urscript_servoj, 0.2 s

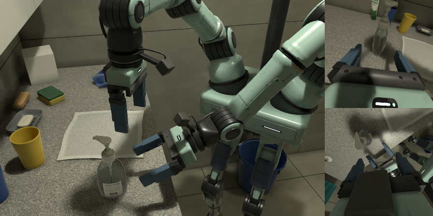R joints -15 43 -2 47 -19 90 85, 524 -139 1072, 0 0 -100, -96 -29 0, 94. L joints -15 46 3 106 155 32 -10, 535 -107 942, 68 -63 -37, -68 -74 0, 94. Torso joints 336. Camera 904 206 1419, -69 -47 -55, -56 83 -1
servoj([-0.2540, 0.7503, -0.0428, 0.8149, -0.3263, 1.5771, 1.4793]) # right
rq_move(0) # right
servoj([-0.2697, 0.8114, 0.0546, 1.8471, 2.7092, 0.5599, -0.1718]) # left
rq_move(0) # left
set_torso([0.336])

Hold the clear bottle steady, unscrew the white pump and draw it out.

servoj([-0.2565, 0.7511, -0.0492, 0.8137, -0.3219, 1.5769, 1.5120]) # right
servoj([-0.2648, 0.8399, 0.0586, 1.8241, 2.7032, 0.5854, -0.1721]) # left
